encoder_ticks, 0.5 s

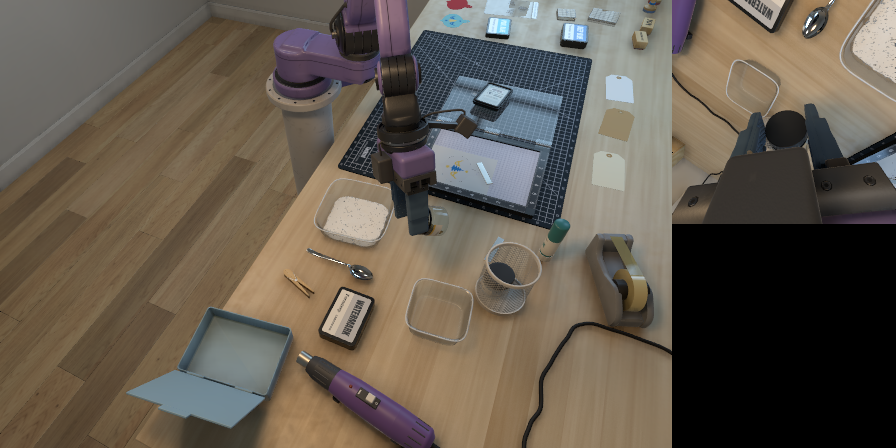R joints -46 58 13 126 10 22 71, 449 36 149, 34 0 -94, -94 3 -34, 44. Camera 818 -189 683, -59 17 -79, 34 94 -6
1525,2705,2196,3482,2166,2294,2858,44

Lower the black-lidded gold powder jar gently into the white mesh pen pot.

1377,2706,2218,3408,1602,2302,3333,34
